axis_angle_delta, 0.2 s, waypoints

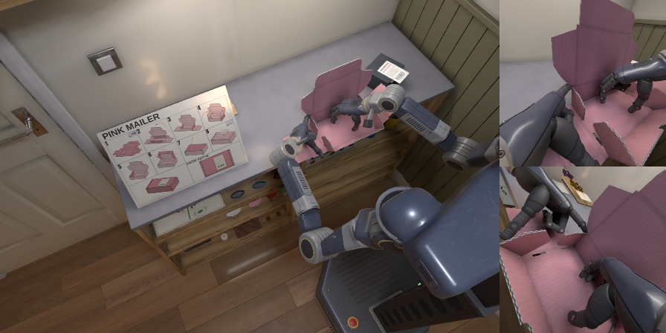R 539 -27 857, 0 0 -100, 85 53 0, 63, tips 15 8 124, 24 86 125, 6 85 125, -10 40 66, -21 39 60. L 530 96 859, -17 -70 -69, -96 29 -5, 96, tips 17 29 116, 28 -143 97, 5 -40 64, -10 -37 59, -21 -38 54. Base. Camera -21 584 1961, 44 -17 -88, -43 -90 -4

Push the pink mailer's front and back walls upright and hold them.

right position: -0.1 -0.1 -1.3; rotation: 0.04 0.87 0.49 0.6; gripper: 4.8; thumb: -0.1 0.9 0.0; index: 0.0 -0.1 0.0; middle: 0.0 0.6 0.2; ring: 0.0 0.0 0.0; little: 0.0 0.0 -0.1
left position: -0.5 -1.8 0.0; rotation: -0.38 -0.11 0.92 8.2; gripper: 9.6; thumb: 0.0 0.2 -0.1; index: 0.9 0.1 0.0; middle: 0.0 0.0 0.0; ring: 0.0 0.0 -0.1; little: 0.0 0.0 0.0
base: 0.0 0.0 0.0
